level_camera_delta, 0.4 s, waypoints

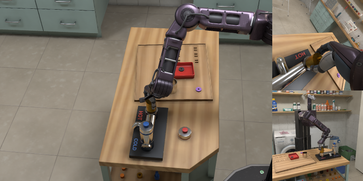R -10 1214 1113, 0 100 0, -33 0 94, 37, tips 13 13 105, 20 62 105, 5 62 106, -8 35 48, -18 35 43. Base. Camera 1319, -4 72 70, 100 6 0

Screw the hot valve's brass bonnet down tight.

R499499500500500500515t500494500i500508500m500509500r500498504l500499503 B500500500
